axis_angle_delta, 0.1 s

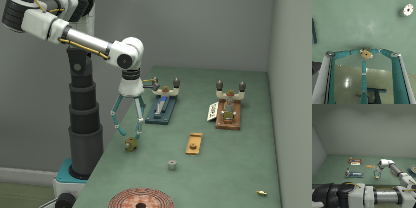R 299 -569 60, 0 0 -100, -47 -88 0, 45, tips 0 -29 200, 25 14 199, -25 14 199. Base. Camera 481 -2004 795, -6 91 -40, 100 7 -1

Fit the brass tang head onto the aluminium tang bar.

position: 0.0 0.1 -1.0; rotation: 0.15 -0.65 0.75 0.7; gripper: 4.5; thumb: 0.0 0.0 0.0; index: 0.0 0.0 0.0; middle: 0.0 0.0 0.0
base: 0.0 0.0 0.0
